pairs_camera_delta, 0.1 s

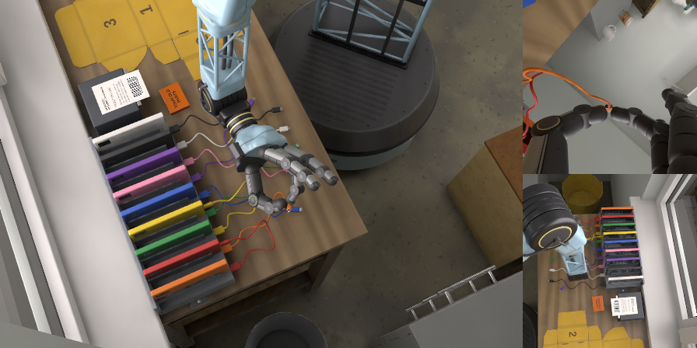R 54 60 1198, 49 84 -24, 60 -53 -60, 4, tips 0 -16 158, 30 96 176, 0 11 161, -30 94 176. Camera 2052, 0 -34 -94

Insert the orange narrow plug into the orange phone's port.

position x=-20 y=+21 z=-1 rotation rx=+3.0 ry=+18.9 rz=+9.7 grip=-4 thumb thumb_x=+0 thumb_y=+15 thumb_z=-10 index index_x=+0 index_y=+0 index_z=+0 middle middle_x=+0 middle_y=-24 middle_z=-17 ring ring_x=+0 ring_y=+0 ring_z=+0
